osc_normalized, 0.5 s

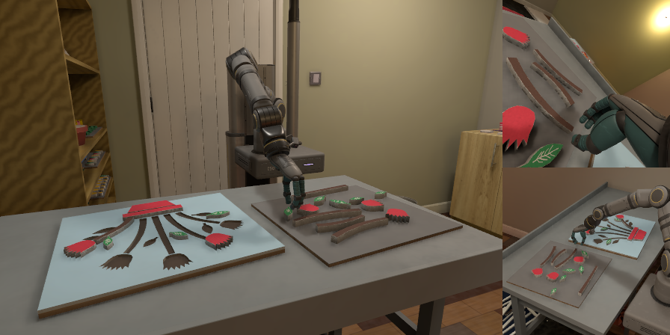R 576 -153 66, -1 0 -100, 100 8 -1, 21, tips 13 23 104, 18 56 105, 3 56 105. Base. Camera 1215 -472 329, -92 31 -24, 33 95 -2

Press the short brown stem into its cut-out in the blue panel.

[0.286, 0.394, -0.132, 0.001, -0.009, -0.054, 0.47, 0.000, 0.000, 0.000, 0.000, 0.000, 0.000, 0.000, 0.000, 0.000, 0.000, 0.000, 0.000]
